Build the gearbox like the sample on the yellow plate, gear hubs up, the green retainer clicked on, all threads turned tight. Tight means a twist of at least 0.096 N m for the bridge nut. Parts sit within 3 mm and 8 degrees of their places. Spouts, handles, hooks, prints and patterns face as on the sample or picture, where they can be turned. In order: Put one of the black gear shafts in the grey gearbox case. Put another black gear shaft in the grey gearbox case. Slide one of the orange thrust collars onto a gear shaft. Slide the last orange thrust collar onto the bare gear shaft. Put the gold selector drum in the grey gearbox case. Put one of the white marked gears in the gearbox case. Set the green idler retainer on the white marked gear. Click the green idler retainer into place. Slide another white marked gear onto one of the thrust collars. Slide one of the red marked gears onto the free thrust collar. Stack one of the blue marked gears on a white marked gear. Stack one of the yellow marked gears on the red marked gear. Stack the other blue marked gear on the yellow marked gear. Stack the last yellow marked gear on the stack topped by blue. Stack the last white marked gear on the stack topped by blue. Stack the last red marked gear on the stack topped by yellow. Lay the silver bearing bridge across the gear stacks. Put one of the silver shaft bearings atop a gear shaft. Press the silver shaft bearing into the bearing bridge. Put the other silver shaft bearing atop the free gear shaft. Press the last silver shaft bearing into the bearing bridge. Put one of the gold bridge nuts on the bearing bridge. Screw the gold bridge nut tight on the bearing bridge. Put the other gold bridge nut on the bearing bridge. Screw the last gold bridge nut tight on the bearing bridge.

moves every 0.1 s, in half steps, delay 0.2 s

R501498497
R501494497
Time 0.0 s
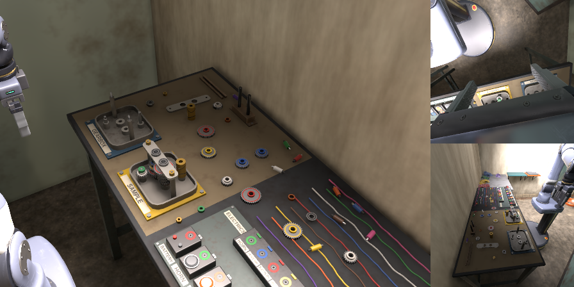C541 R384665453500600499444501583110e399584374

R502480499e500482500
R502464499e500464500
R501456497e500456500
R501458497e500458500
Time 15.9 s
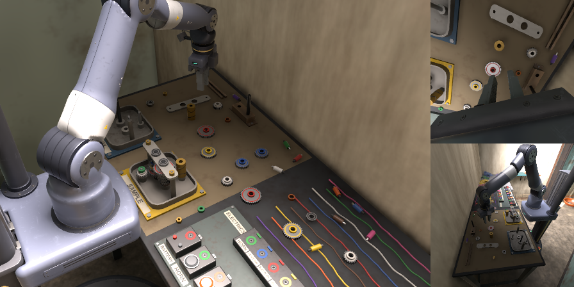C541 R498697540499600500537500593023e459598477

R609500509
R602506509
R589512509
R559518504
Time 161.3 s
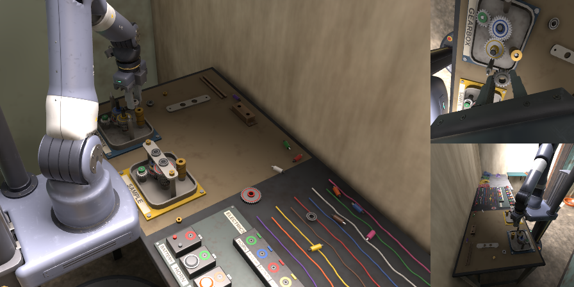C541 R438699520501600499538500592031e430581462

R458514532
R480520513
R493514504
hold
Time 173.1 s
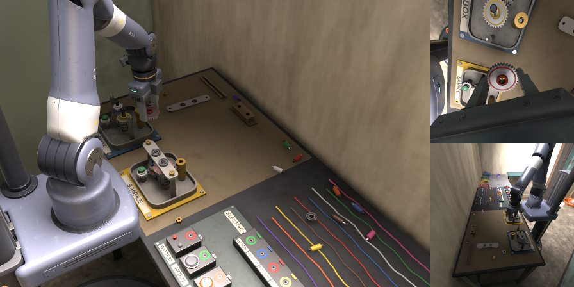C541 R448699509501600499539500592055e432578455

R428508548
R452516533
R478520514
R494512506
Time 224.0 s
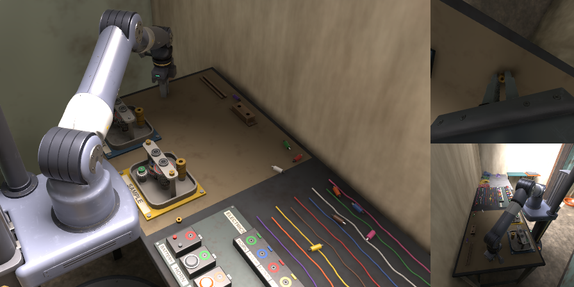C541 R455732579500600500521500598013e442631507

R492450473500498500500
R489456463500486500500
R487468450500472500500
R481470435500466500500
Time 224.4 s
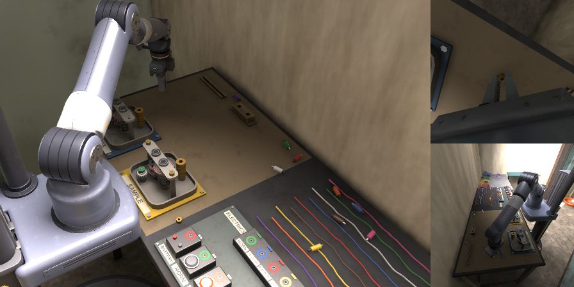C541 R454722574500600500517500599013e441620502

R477466419500464500500
R475464411500462500500
R474464410498462501500
R473464408497462499500
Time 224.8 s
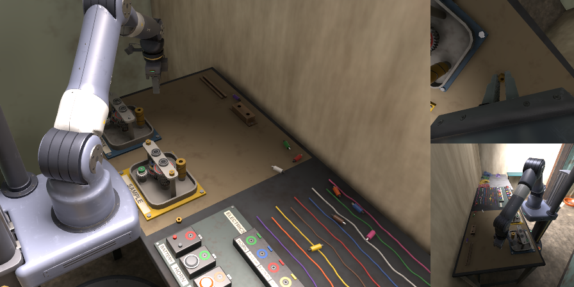C541 R450715558500600501490499599013e438605492

R473466408499462498500
R473466412500462500500
R475468416498462501500
R481472426498462501500
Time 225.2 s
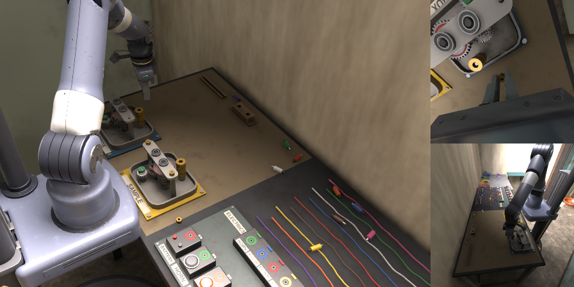C541 R444709540500600501465500594013e435594481

R485476438500464500500
R482476437500472500500
R479474432498478501500
R482478437497480499500
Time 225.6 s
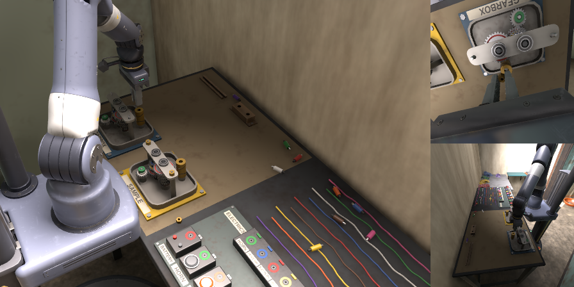C541 R440703525500600501441499581013e432585469

R487486446497478499500
R492500464498486501500
R496512480500488500500
R498512492500456500500
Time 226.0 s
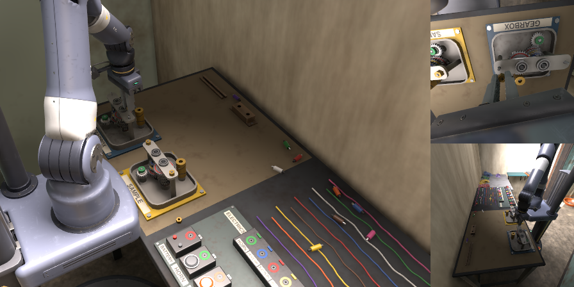C541 R436700512500600499429501570013e429579457

R500504496500416500500
R502498499500396500500
R502498499500394500500
R499498498500394500500
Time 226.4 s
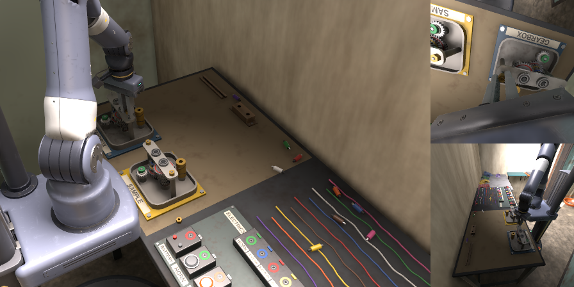C541 R436702511500600499403500524013e429579457

R501500497500392500500
R501500497500394500500
R502498499500392500500
R502498499500392500500
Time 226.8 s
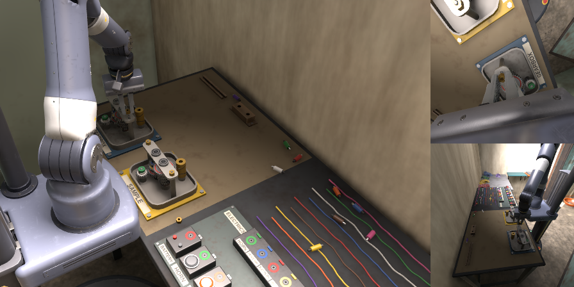C541 R436702511500600499415500447013e429579458

R501498497500392500500
R501500497500392500500
R499500498500390500500
R499498498500392500500
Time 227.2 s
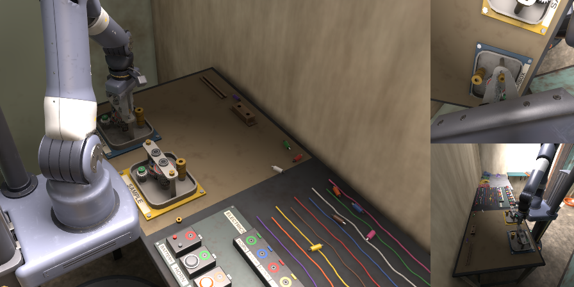C541 R436702511500600499480499402013e429579457

R502498499500392500500
R502498499500394500500
R501500497500400500500
R501500497500436500500
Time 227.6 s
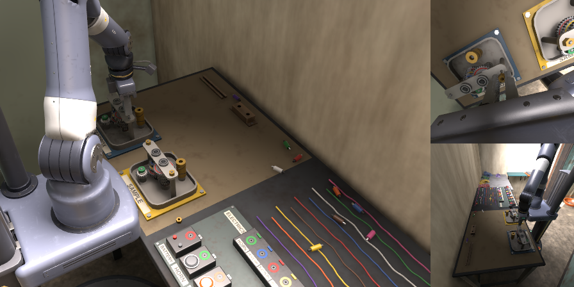C541 R436702511501600499548499412013e429579457

hold
R501498497501496502500
hold
hold
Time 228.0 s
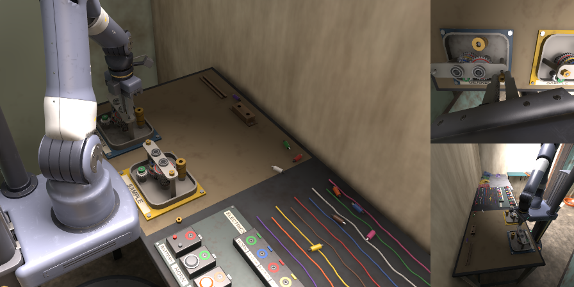C541 R436702511500600499578499437013e429579457

R500506500500502500500
R499512498
R501516497
R501518497
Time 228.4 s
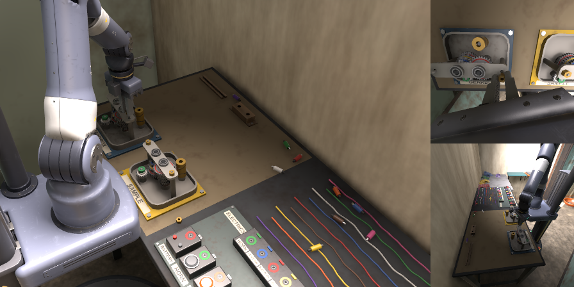C541 R436703511500600500577500437013e429579458

R501516497
R501512497
hold
hold
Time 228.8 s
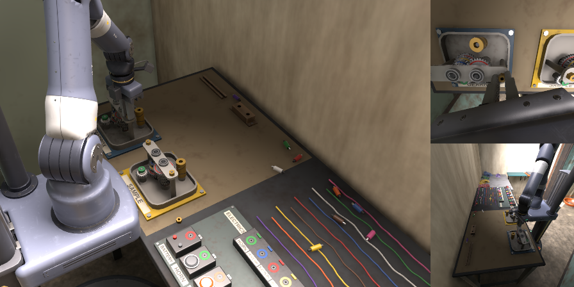C541 R436706511500600499577500437013e430580461

R501502497500544500500
R501502497500588500500
R501502497500606500500
R501502497500608500500
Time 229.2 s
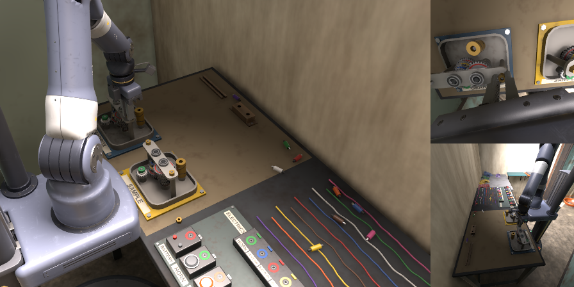C541 R436706511500600499554500416013e430580461

R501500497500606500500
R501500497500606500500
R500500496500606500500
R500500496500606500500
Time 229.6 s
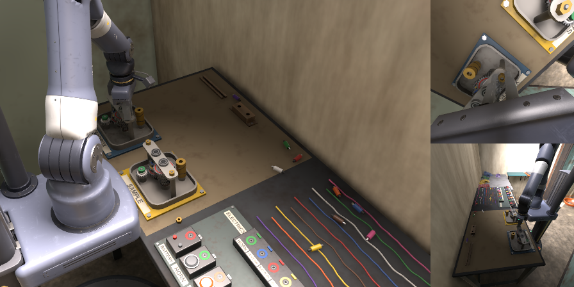C541 R436706511500600499487500401013e430580461

R500500496500606500500
R500500496500604500500
R500500496500604500500
R500500496500606500500
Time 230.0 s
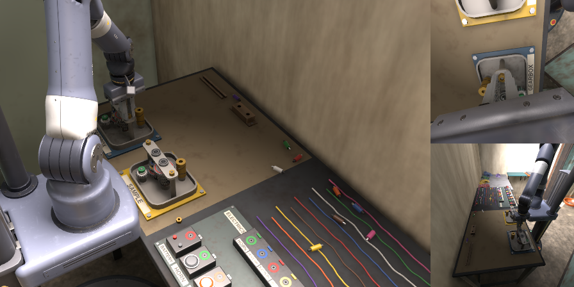C541 R436706511500600500420500440013e430580461

R500500496500606500500
R500500496500606500500
R500500496500606500500
R500500496500606500500
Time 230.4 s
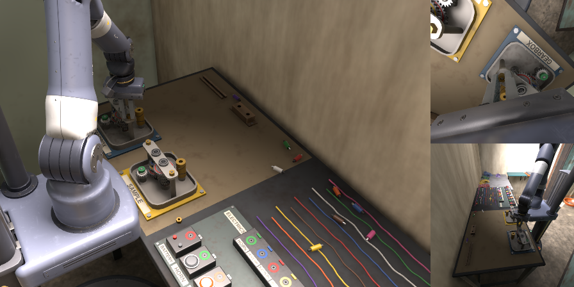C541 R436706511500600500403500524013e430580461

R498500496500606500500
R498500496500604500500
R498500496501606502500
R498500496501608502500
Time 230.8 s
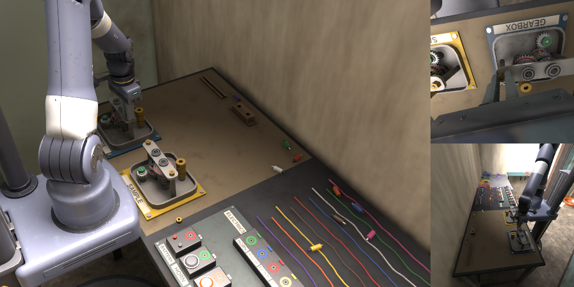C541 R436707511501600499449501586013e430581461

R498500496500606500500
R498500496500606500500
R498500496501604502500
R498500496501604502500
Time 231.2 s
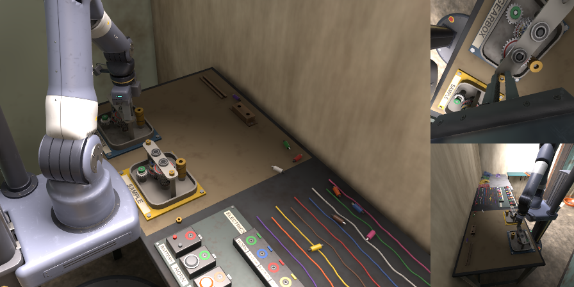C541 R436707511501600499526500596013e430581461

R498500496500604500500
R499500498500606500500
R499500498500606500500
R499500498500600500500
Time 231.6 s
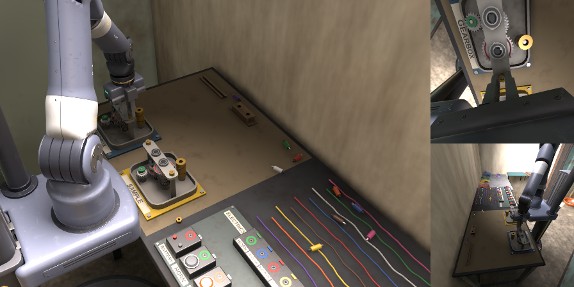C541 R436707511500600499587500550013e430581461

R499500498500562500500
hold
hold
R499500498500500500500
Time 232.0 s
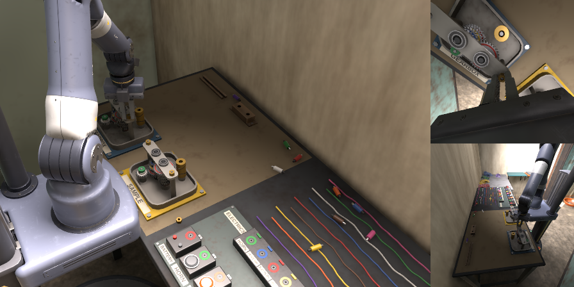C541 R436707511500600499600500504013e430581461

hold
R499500498500500500510
R499500498500500500509
hold
hold
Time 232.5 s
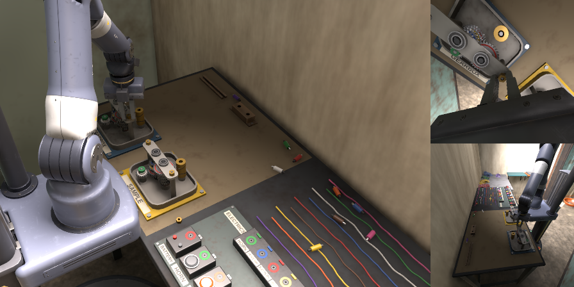C541 R436707511500600499600500504022e430581462

R501498497500492500500
R501498497500454500500
R502498499501416502500
R502498499501398502500
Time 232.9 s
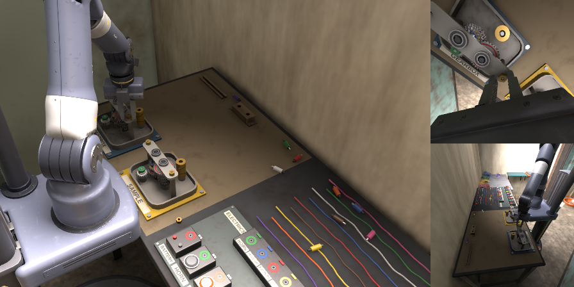C541 R436707511501600499598500518022e430581461

R501498497500394500500
R501498497500392500500
R501500497500392500500
R501500497500394500500
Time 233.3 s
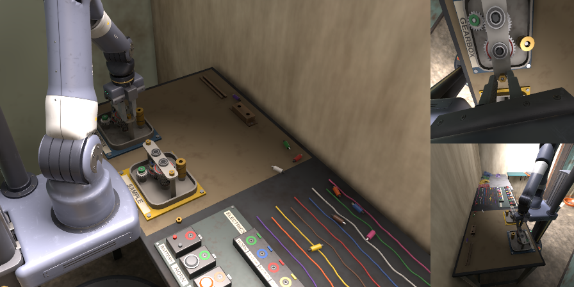C541 R436706511500600499556501583022e430581461

R499498498500394500500
R499498498501394502500
R502500499501392502500
R502500499500394500500
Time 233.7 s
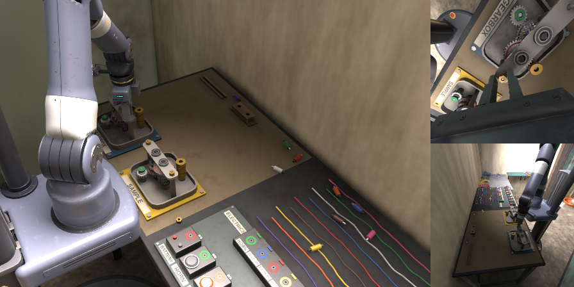C541 R436706511500600499480501598022e430580461

R501498497500392500500
R501498497500394500500
R501498497500392500500
R501500497500392500500
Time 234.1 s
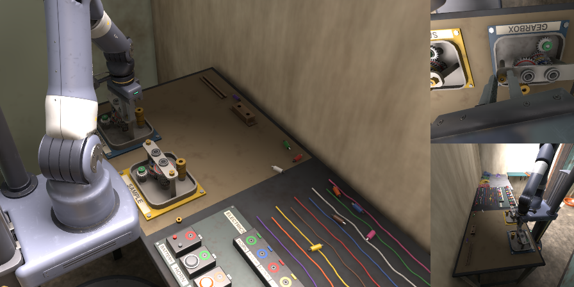C541 R436706511500600499416500553022e430580461

R501500497500394500500
R501498497500394500500
R501498497500394500500
R502498499500392500500
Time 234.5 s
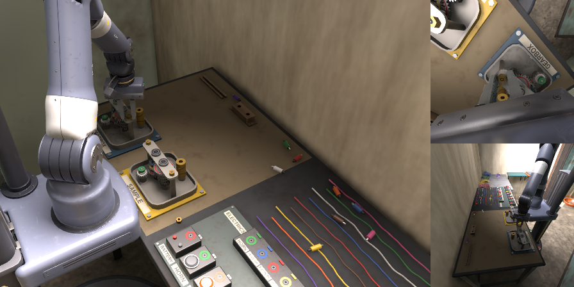C541 R436706511500600499403500476022e430580461

R502500499500394500500
R501500497500394500500
R499498498500392500500
R499498498500392500500
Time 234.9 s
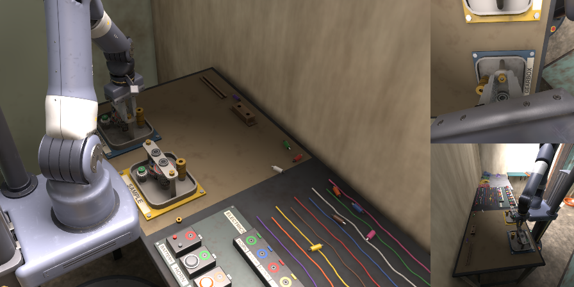C541 R436707511500600499450499413022e430581461

R501498497500392500500
R501498497500392500500
R501498497500402500500
R501500497500438500500
